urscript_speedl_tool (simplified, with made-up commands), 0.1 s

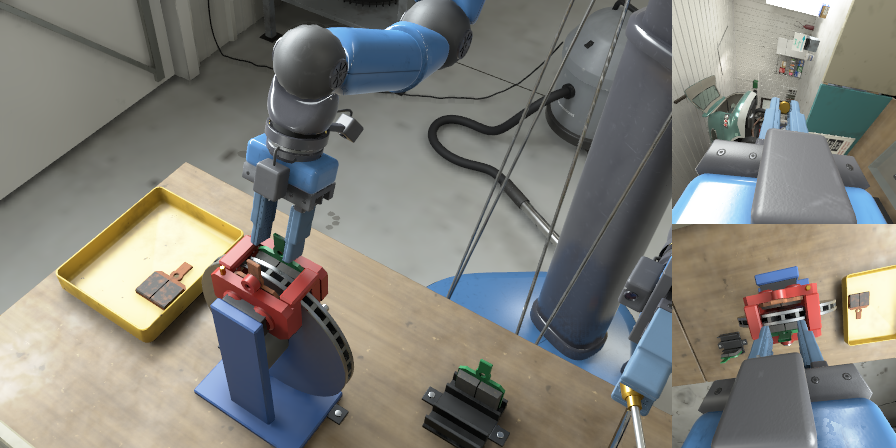R -70 655 565, -19 94 -27, -82 0 57, 38. L 233 500 283, -60 0 -80, 0 100 0, 14. Base. Camera 1727, 0 74 67, 100 0 0

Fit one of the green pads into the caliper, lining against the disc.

right: speedl(in_tool([0.077, -0.004, 0.013, 0.01, 0.30, 0.00]), a=5)
right: rq_move(153)
left: speedl(in_tool([0.000, 0.000, 0.000, 0.00, 0.00, 0.00]), a=5)
left: rq_move(254)
set_base([0.000, 0.000, 0.00])
